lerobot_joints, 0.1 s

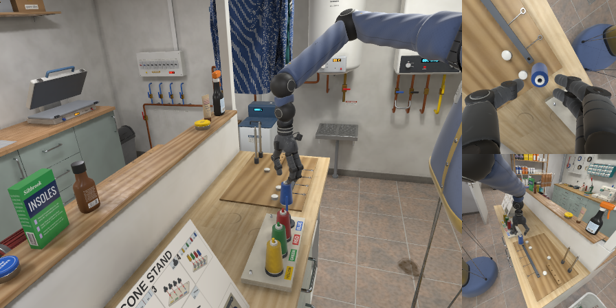R joints 102 56 -124 120 -66 -6 11, 610 -358 1002, 0 -1 -100, -77 64 0, 57, tips 0 -41 177, 15 39 178, -15 39 178. Torso joints 884. Base. Camera 376 784 1600, 35 -85 -39, -94 -35 -7
{"j1.pos": 102.2, "j2.pos": 56.0, "j3.pos": -124.0, "j4.pos": 119.9, "j5.pos": -66.4, "j6.pos": -5.9, "j7.pos": 10.7, "grip.pos": 38, "thumb_x.pos": 0.0, "thumb_y.pos": -40.8, "thumb_z.pos": 177.0, "index_x.pos": 15.2, "index_y.pos": 39.0, "index_z.pos": 178.1, "middle_x.pos": -15.2, "middle_y.pos": 39.3, "middle_z.pos": 178.4, "t1.pos": 883.5, "forward.pos": 0.0, "left.pos": 0.0, "turn_left.pos": 0.0}

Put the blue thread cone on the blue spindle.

{"j1.pos": 100.1, "j2.pos": 55.7, "j3.pos": -124.2, "j4.pos": 118.7, "j5.pos": -65.1, "j6.pos": -7.3, "j7.pos": 9.8, "grip.pos": 30, "thumb_x.pos": 0.0, "thumb_y.pos": -34.4, "thumb_z.pos": 177.0, "index_x.pos": 15.2, "index_y.pos": 34.5, "index_z.pos": 178.1, "middle_x.pos": -15.2, "middle_y.pos": 34.3, "middle_z.pos": 178.4, "t1.pos": 883.5, "forward.pos": 0.0, "left.pos": 0.0, "turn_left.pos": 0.0}
